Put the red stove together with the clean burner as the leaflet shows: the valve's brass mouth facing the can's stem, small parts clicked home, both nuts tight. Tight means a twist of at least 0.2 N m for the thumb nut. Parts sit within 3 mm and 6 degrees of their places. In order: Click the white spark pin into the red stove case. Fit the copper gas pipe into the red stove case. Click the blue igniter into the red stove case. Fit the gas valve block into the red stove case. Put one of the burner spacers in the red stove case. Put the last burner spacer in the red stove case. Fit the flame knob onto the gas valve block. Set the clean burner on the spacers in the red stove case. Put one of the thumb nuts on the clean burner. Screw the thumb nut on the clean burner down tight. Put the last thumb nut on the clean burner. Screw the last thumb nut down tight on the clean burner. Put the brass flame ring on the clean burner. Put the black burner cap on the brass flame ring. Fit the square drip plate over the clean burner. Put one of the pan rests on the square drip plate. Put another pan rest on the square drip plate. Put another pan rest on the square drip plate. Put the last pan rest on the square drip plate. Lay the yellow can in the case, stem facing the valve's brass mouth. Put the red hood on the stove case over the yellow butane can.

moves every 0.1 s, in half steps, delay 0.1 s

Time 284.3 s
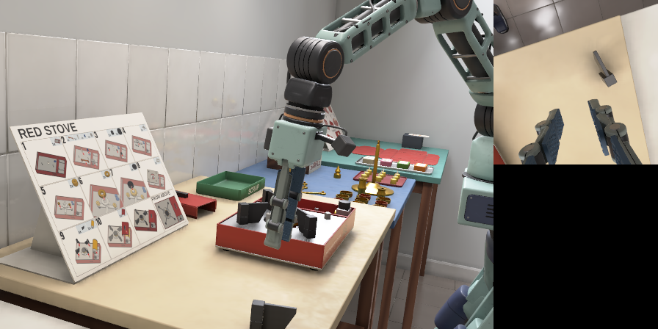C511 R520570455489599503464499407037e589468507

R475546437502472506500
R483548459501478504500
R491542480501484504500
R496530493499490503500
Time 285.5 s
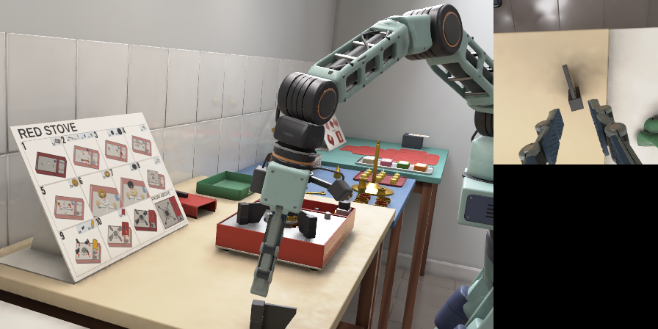C511 R515582445486599502483500401037e585481500

R496532499
R498540501
R500540500
R500534500
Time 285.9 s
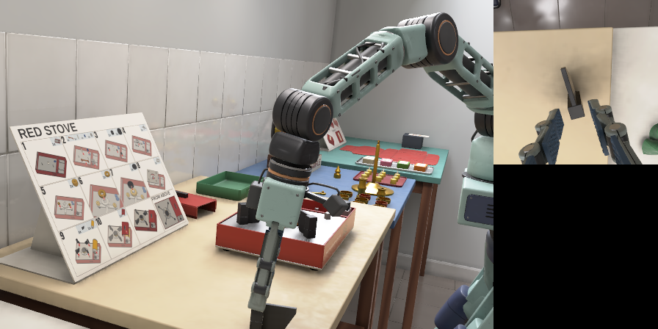C511 R515588445487599502483500401037e583485499

R497524499
hold
R500502500
hold
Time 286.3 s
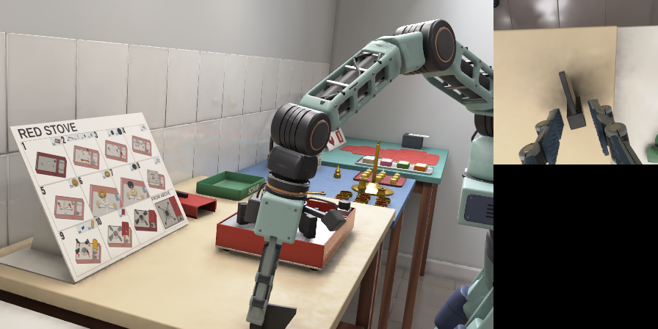C511 R515593445487599502483500401037e582488499

hold
R500500500500500500472
hold
hold
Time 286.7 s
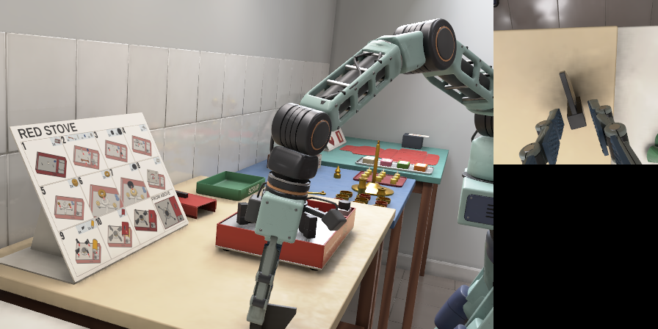C511 R515593445487599502483500401033e582487499

hold
hold
hold
R500492500
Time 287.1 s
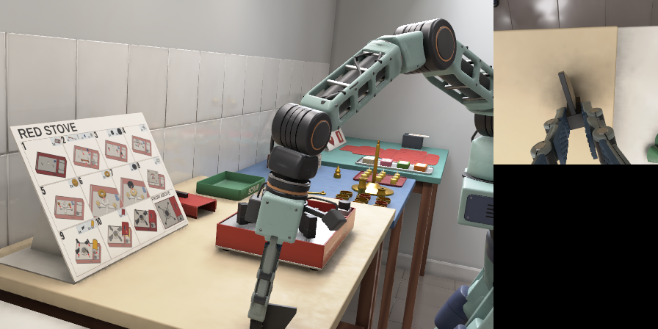C511 R515593445487599502483500401018e582487499

R500476500500504500500
R502454506499514498500
R507434517497530497500
R514422536494546496500e523434520
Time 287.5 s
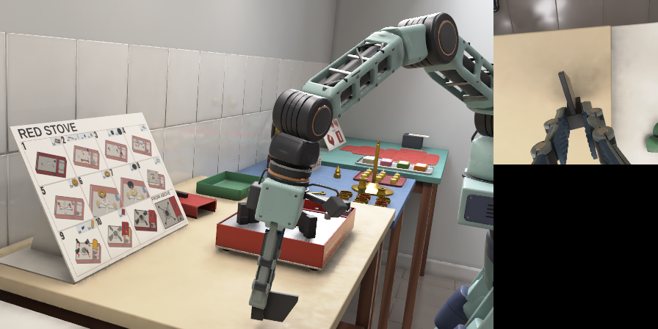C511 R515583446488599502471499404018e584482501

R524422562494556496500
R532428580496562495500
R537440595496566493500
R539456601498564492500
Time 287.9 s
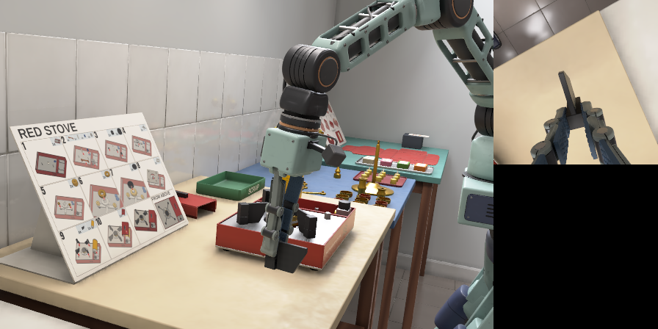C511 R522568463491600502432496427018e592462510

R541464607498564492500
R543470608498566492500
R542476610500566494500
R543482612502566493500
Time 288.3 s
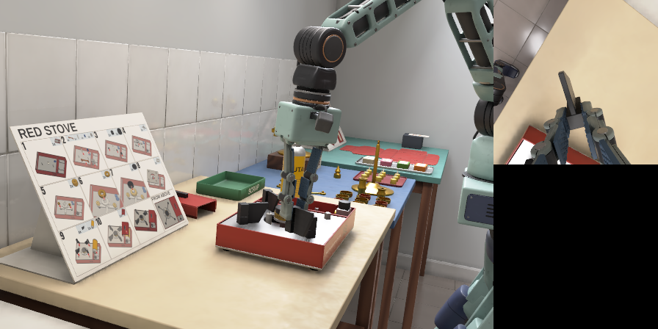C511 R530562483496600502408497462018e599451518

R543486614502566493500
R543490614502566493500e540466533
R542492617503566495500
R543496612503564495500
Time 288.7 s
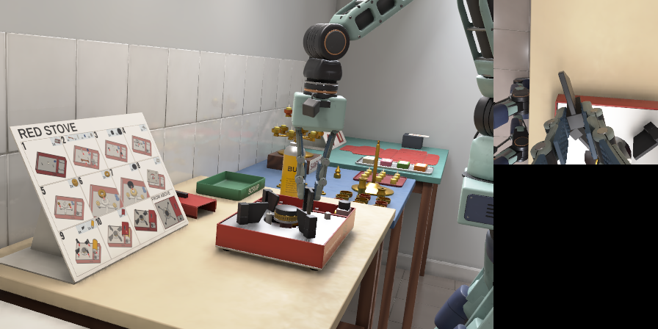C511 R540559507501600503401501511018e608442527

R543500614504566494500
R543502612504564494500
R543508612506566494500
R540514609507564496500
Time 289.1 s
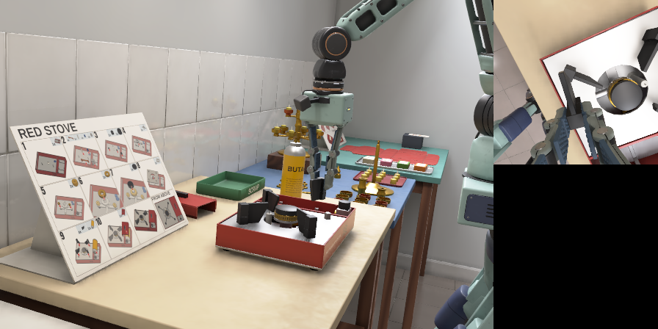C511 R551559535507600504422503562018e616436536

R535520596507556496500
R530526581505550496500
R524532562506540498500e483506499
R516536543506532498500e479510492
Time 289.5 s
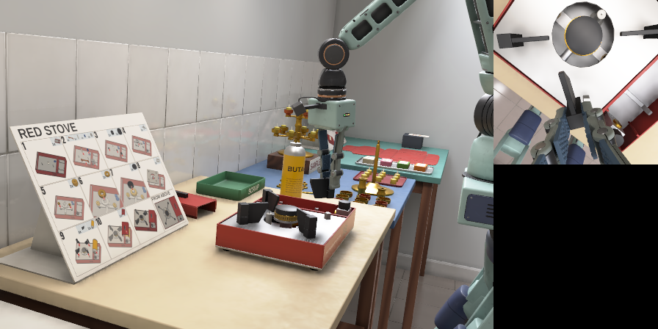C511 R557565552510599504451501587018e615436539

R509534522504524499500
R501526510502516499500
R501512504
hold
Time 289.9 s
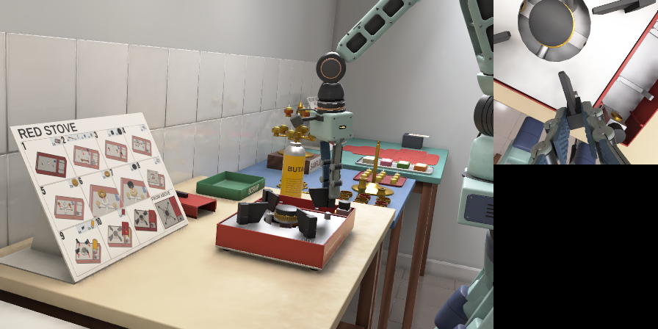C511 R559570556512599505462500593018e611438538

hold
hold
R499502498502500499500
R497506499
